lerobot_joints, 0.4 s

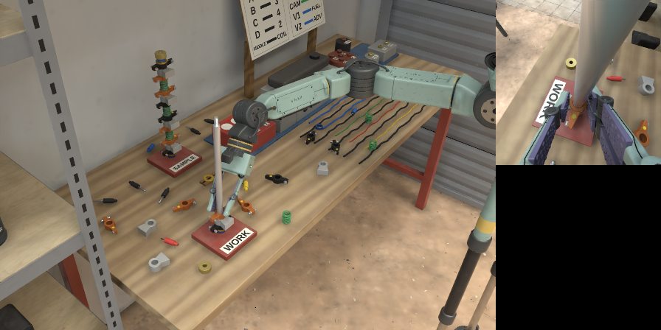R joints -17 86 -89 70 -74 54 -39, 546 645 816, -26 59 -76, 88 47 7, 27. Torso joints 613. Base. Camera -232 1190 1674, 62 -50 -61, -63 -78 0
{"j1.pos": -17.4, "j2.pos": 86.0, "j3.pos": -88.7, "j4.pos": 70.0, "j5.pos": -73.5, "j6.pos": 54.2, "j7.pos": -38.7, "grip.pos": 22, "t1.pos": 612.9, "forward.pos": 0.0, "left.pos": 0.0, "turn_left.pos": 0.0}

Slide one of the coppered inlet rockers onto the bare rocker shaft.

{"j1.pos": -17.5, "j2.pos": 86.3, "j3.pos": -89.0, "j4.pos": 70.0, "j5.pos": -73.7, "j6.pos": 54.4, "j7.pos": -38.4, "grip.pos": 36, "t1.pos": 612.9, "forward.pos": 0.0, "left.pos": 0.0, "turn_left.pos": 0.0}
